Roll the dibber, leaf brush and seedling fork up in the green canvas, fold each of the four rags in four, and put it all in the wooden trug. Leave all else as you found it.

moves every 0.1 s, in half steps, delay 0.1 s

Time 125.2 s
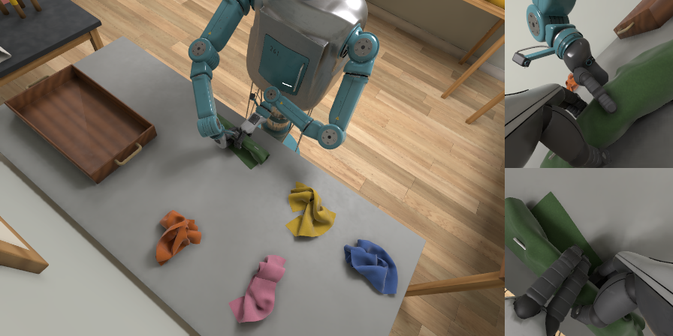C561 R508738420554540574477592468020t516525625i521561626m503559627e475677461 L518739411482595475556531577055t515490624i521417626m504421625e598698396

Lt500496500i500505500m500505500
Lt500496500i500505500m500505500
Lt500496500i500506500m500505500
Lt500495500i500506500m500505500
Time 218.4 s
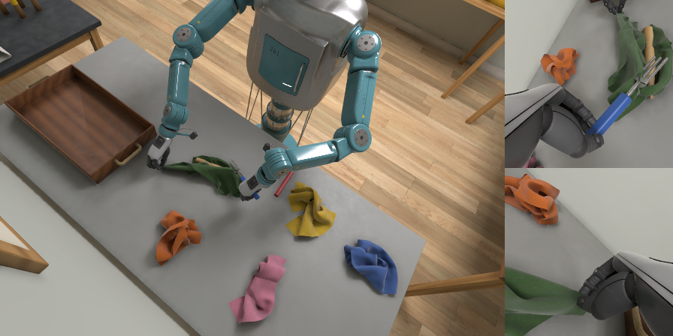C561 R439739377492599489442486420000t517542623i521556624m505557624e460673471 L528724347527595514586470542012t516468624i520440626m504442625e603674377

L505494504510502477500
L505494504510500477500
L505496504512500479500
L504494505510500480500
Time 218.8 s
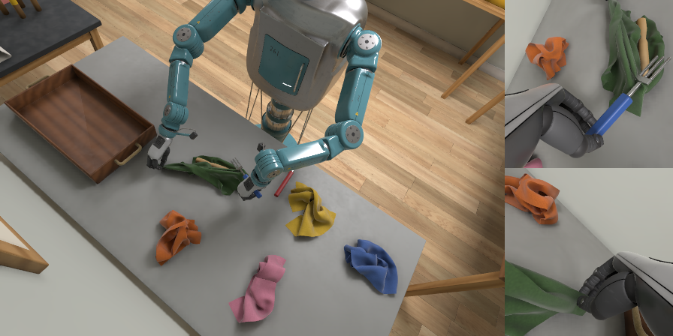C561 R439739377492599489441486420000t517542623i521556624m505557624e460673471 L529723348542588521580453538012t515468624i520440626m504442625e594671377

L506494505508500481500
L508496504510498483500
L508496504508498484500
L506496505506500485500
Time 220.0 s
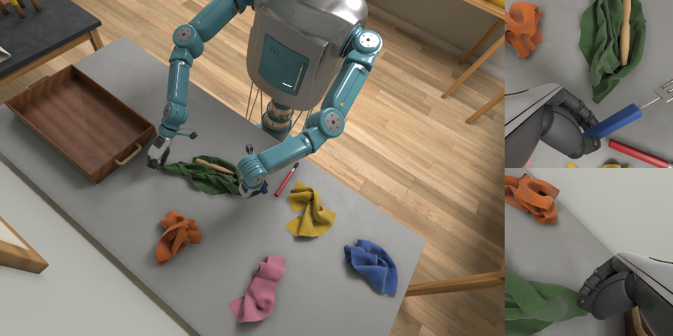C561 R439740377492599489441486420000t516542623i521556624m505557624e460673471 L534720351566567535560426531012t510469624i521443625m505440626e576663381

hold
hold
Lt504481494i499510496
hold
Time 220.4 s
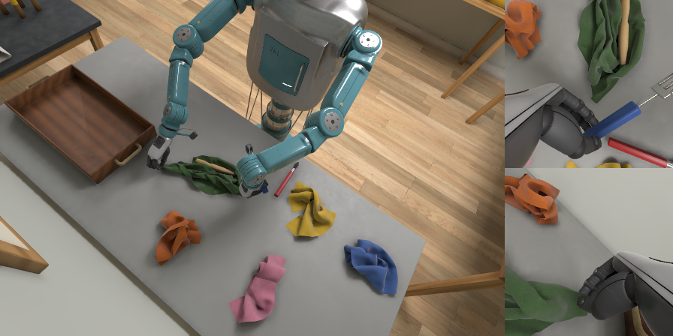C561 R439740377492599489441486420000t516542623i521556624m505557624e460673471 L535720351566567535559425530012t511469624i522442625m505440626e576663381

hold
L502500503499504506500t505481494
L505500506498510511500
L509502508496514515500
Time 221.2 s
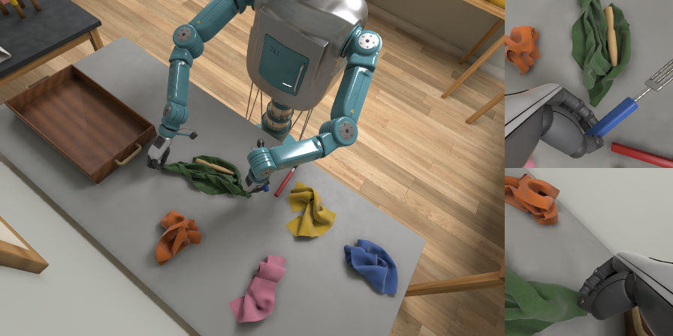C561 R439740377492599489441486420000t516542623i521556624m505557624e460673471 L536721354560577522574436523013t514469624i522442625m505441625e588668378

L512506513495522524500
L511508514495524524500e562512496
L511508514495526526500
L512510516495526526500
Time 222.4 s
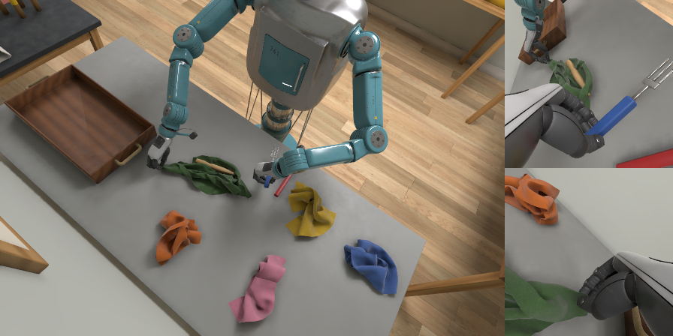C561 R439740377492599489441486420000t516542623i521556624m505557624e460672471 L541728362520598496593480470012t516469624i522442625m505442625e619677379

L508520511506530515500
L507518510505528514500
L508518511506528511500
L507518510506526511500
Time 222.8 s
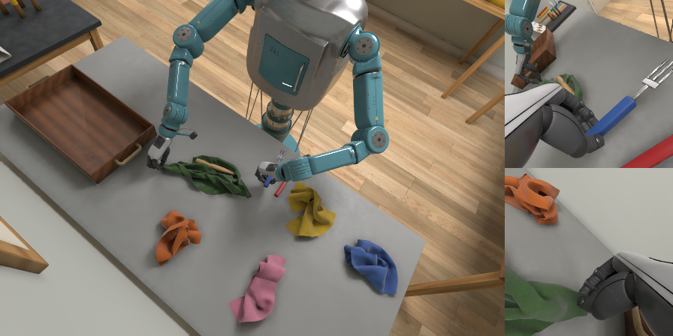C561 R439740377492599489441486420000t516542623i521556624m505557624e461672471 L543732364509600497586491451012t516469624i522442625m505442625e621679381

L506516508506522511500
L505514506504520509500
L505512506503518508500
L502508506
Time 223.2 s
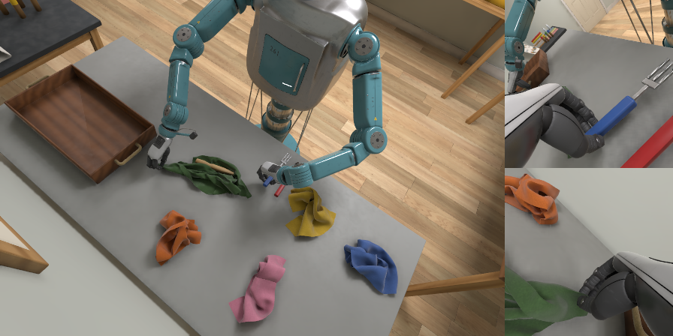C561 R439740377492599489441486420000t516542623i521556624m505557624e461672471 L544736366501600500578499437012t516469624i522442625m505442625e621681382

hold
L500500500500500500500
hold
L500500500
hold
L500502500
L500508500
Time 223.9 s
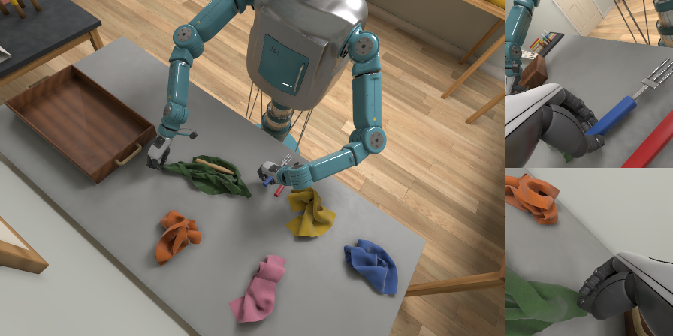C561 R439740377492599489441486420000t516542623i521556624m505557624e461672471 L544736366500600500576500435012t516469624i522442625m505442625e621682382

L500512500
L501512502
L500512500
L500512500
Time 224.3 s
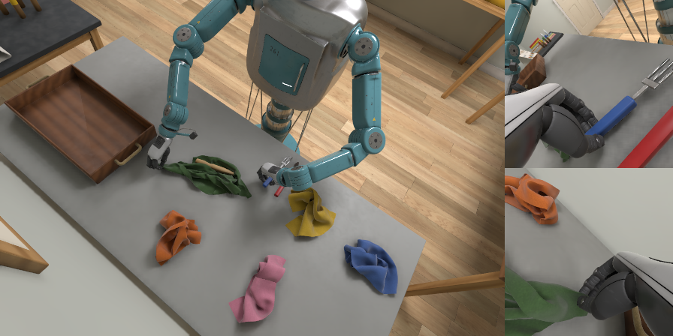C561 R439740377492599489441486420000t516542623i521556624m505557624e461672471 L544739367500600500576500435012t516469624i522442625m505442625e621682383

L500512500
L500510500
L500510500t503480493m499506497
L500512500
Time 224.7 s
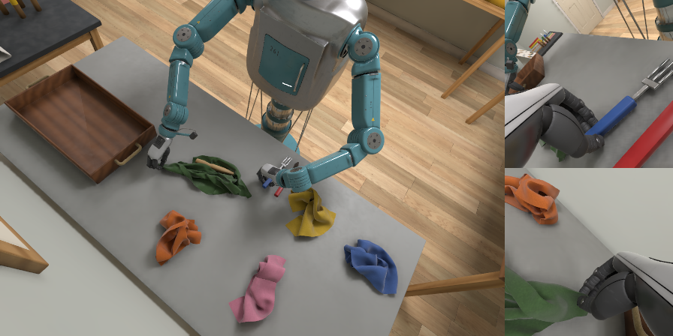C561 R439740377492599489441486420000t516542623i521556624m505557624e461672471 L544741367500600500576500435012t516469624i522442625m505442625e620683383

L502512499
L502508499
hold
hold
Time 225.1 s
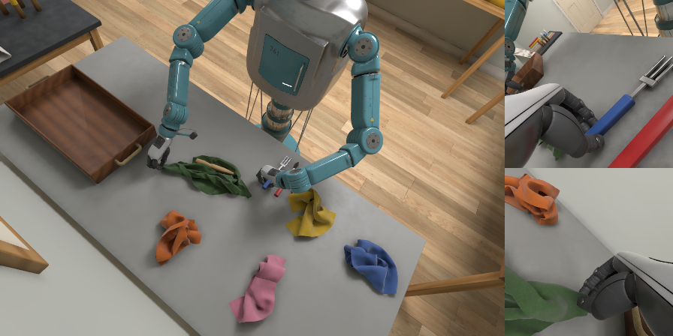C561 R439740377492599489441486420000t516542623i521556624m505557624e461672471 L544743366500600500576500435012t516469624i522441625m504442625e620684384

hold
Lt502486496i499508497m501504498
Lt500496499i500502499m500501499
Lt500501500i500499500m500499500
Lt500501500i500499500
Lt500502500i500498500m500498500
Lt500502500i500498500m500497500
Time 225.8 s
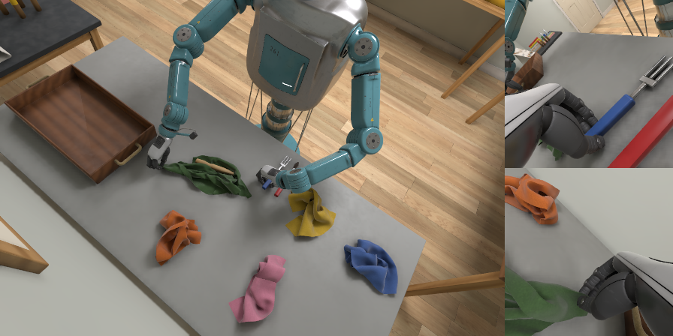C561 R439740377492599489441486420000t516542623i521556624m505557624e461672471 L544743366500600500576500435016t516471624i521440625m504440625e620684384

Lt500506500i500492500m500492500
Lt500505500i500493500
Lt500502500
hold
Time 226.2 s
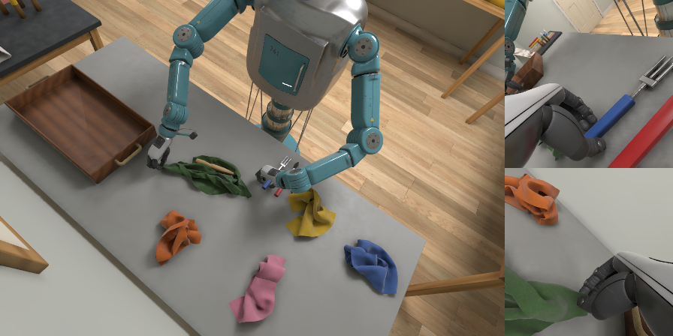C561 R439740377492599489441486420000t516542623i521556624m505557624e461672471 L544743366500600500576500435027t516475624i521433625m504434625e620684384

hold
Lt499499500
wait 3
L500488500t500501500i500499500m500498500
L498476501
L498468501
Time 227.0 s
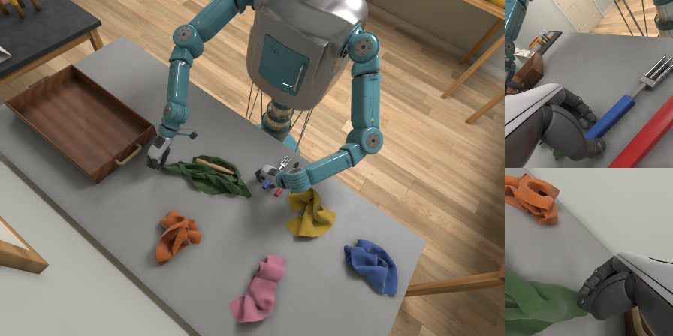C561 R439740377492599489441486420000t516542623i521556624m505557624e461672471 L544742367500600500576500435028t515475624i522431625m504432625e620684384

L498468501
L498468501
L498468501t500503500i500498500m501498500
L498474501500496500500t500505500i500495500m501495500
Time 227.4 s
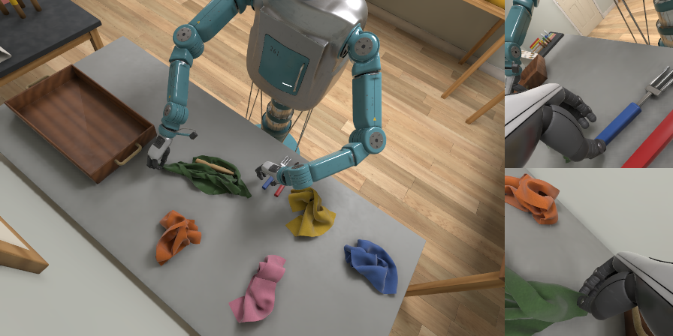C561 R439740377492599489441486420000t516542623i521556624m505557624e461672471 L544736367500600500576500435030t515476624i522431625m504430625e621682382

L496480501500490500500
L494484502500480500500m500497500
L490486503500474500500e520492500
L487488502500470500500
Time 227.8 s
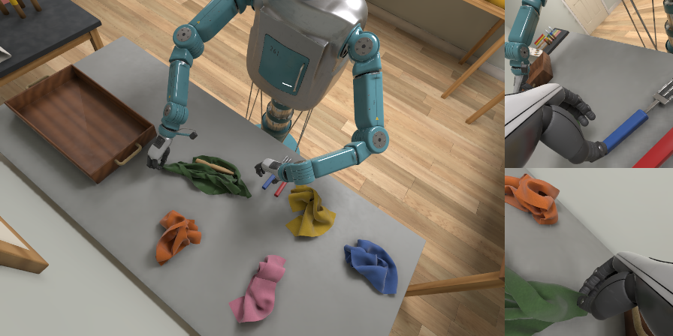C561 R439740377492599489441486420000t516542623i521556624m505557624e461672471 L543731367500600500580500441039t515480624i522426625m505426625e623680382

L482488503501468502500
L478488504501466502500
L475488504500466500500
L471488504498464501500
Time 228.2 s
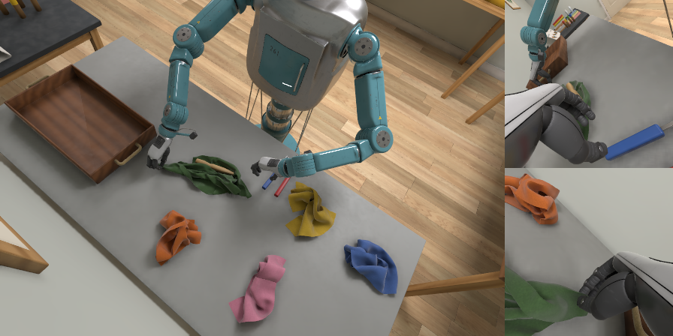C561 R439740377492599489441486420000t516542623i521556624m505557624e461672471 L539728368500600500592500460040t515480624i522426625m504426625e626680382

L468488507498464501500
L465490506500464500500
L464492505500464500500
L462494506500462500500
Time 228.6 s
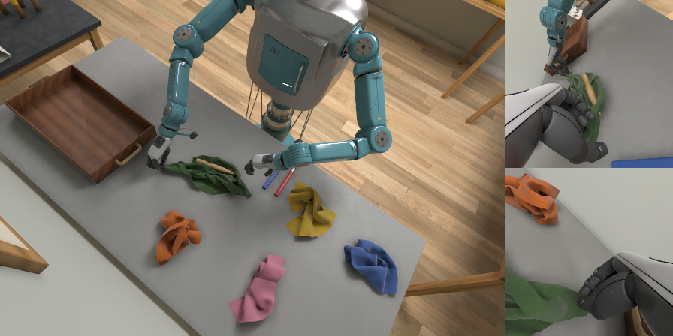C561 R439739377492599489441486420000t516542623i521556624m505557624e461672471 L533726369500600500599500485040t515480624i522426625m504426625e625681383

L460494507500462500500
L459496508500462500500
L460496507500462500500
L463498508498462501500
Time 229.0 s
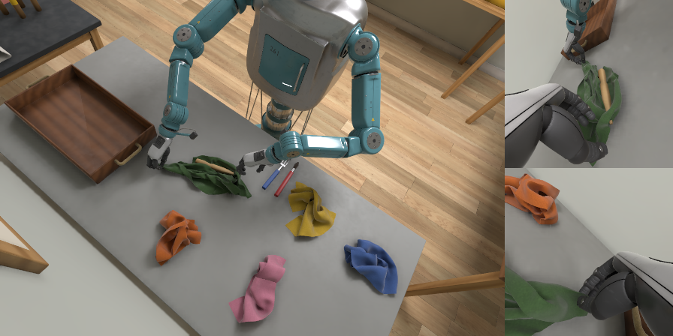C561 R439739377492599489441486420000t516542623i521556624m505557624e461672471 L525725370501600500599499512040t515480624i522426625m504426625e619684383

L465498506498462501500
L465498506500464503500
L465500506501464502500
L466502508500464500500
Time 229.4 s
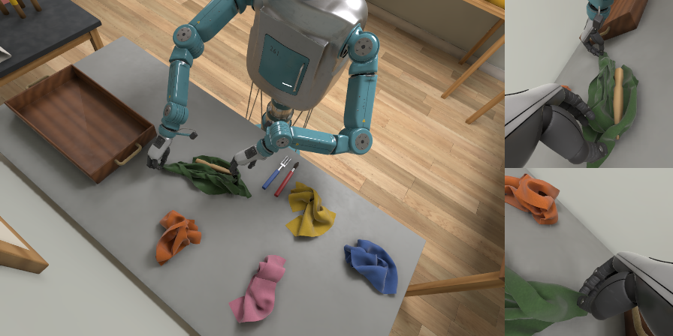C561 R439739377492599489441486420000t516542623i521556624m505557624e461672471 L517724371500600500592500538040t515480624i522426625m504426625e611688386

L466502508500464500500
L466500508500466500500
L469502508499468498500
L469502508499468498500
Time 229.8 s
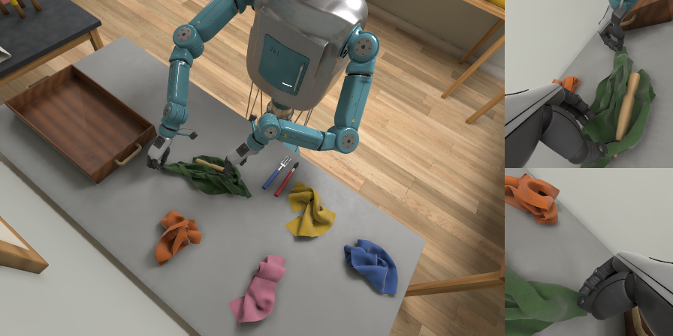C561 R439739377492599489441486420000t516542623i521556624m505557624e461672471 L510725373500600501579500561040t515480624i522426625m504426625e601691389

L469504508498470501500
L468502507498472501500
L470504507500472500500
L470504507500474500500e454496515
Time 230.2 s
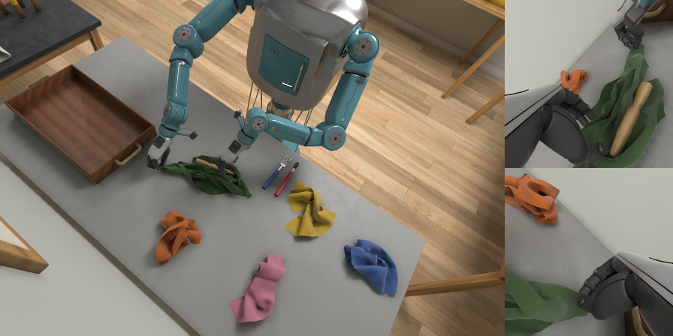C561 R439740377492599489441486420000t516542623i521556624m505557624e461672471 L504725374500600500564500577040t515480624i522426625m504426625e591693393

L473504508500476500500
L475504506500476500500
L476504505500478500500
L476504505500480500500
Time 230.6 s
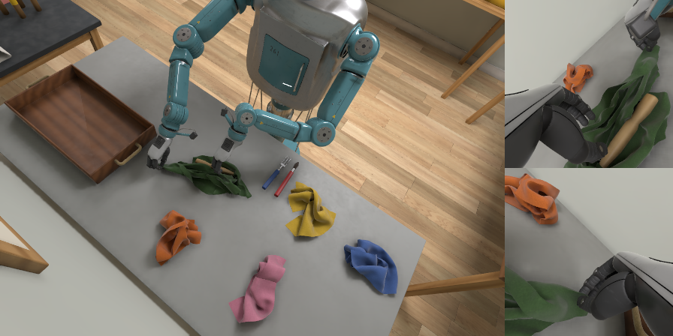C561 R439740377492599489441486420000t516542623i521556624m505557624e461672471 L498726376500600500549500587040t515480624i522426625m504426625e582693397

L479504506498482501500
hold
L496502501499496498500
hold
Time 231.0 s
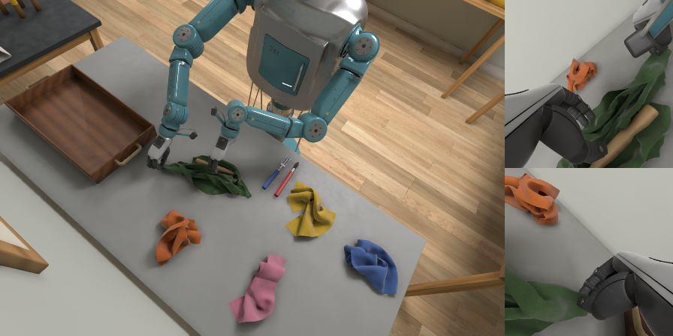C561 R439740377492599489441486420000t516542623i521556624m505557624e461672471 L494727377499600500538500592040t515480624i522426625m504426625e576692400

L500500500500500500500
hold
hold
hold
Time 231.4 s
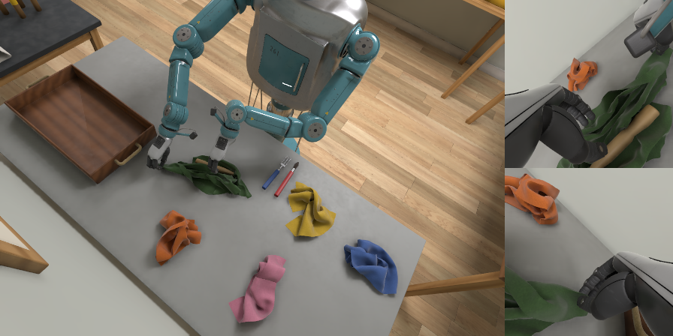C561 R439739377492599489441486420000t516542623i521556624m505557624e461672471 L494727376500600500538500593040t515480624i522426625m504426625e576692400

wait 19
Lt500498500i500501500m500501500
L498502501t501496500i499502500
L498506504500498500500t500498500i500501500
L499510506i500501500m500501500
L500512507500498500500t500501500m500501500
L499512506500498500500
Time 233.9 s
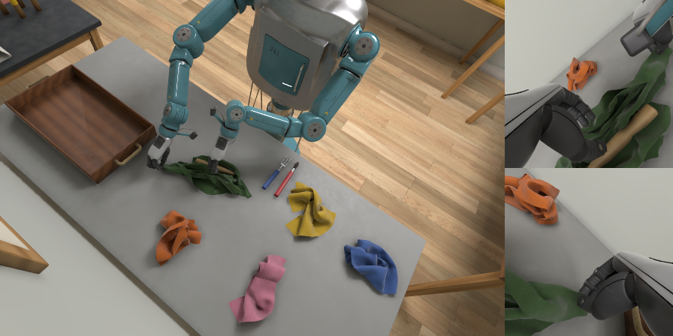C561 R439740377492599489441486420000t516542623i521556624m505557624e461672471 L494728377500600500537500593036t515478624i521427625m504427625e576692401

L498510507500496500500
L498510507
L499510506500498500500
L499510506500498500500
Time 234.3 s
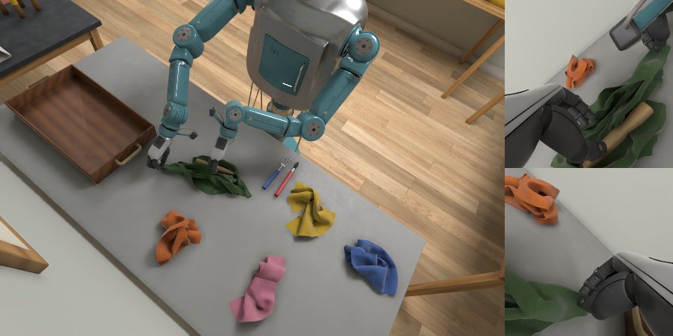C561 R439740377492599489441486420000t516542623i521556624m505557624e461672471 L493730378500600500535500594036t515479624i521427625m504427625e575693402

L499510506500496500500
L499512506
L499512506500498500500
L499510506500498500500
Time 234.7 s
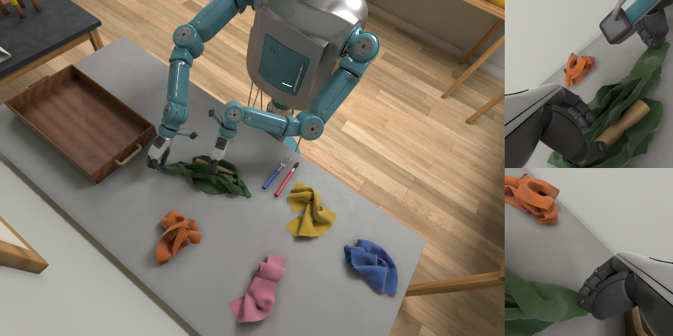C561 R439740377492599489441486420000t516542623i521556624m505557624e461672471 L493732380500600500533500594036t515479624i521427625m504427625e575694404

L498510504
L498512501
L500512500
L500512500
